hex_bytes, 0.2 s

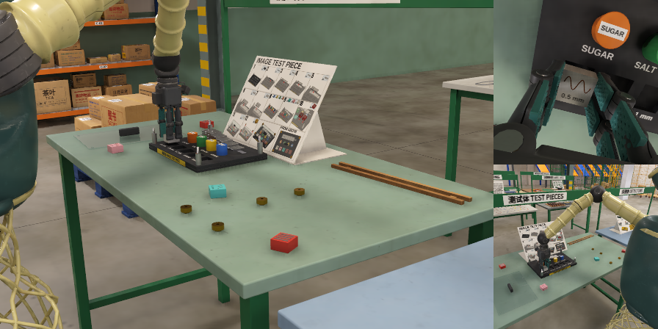R -251 408 1829, 0 100 0, 52 0 -85, 37. Base. Camera 466, -1 27 96, 100 3 0

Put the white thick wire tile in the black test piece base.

80C7FE830800800800FFF800800800
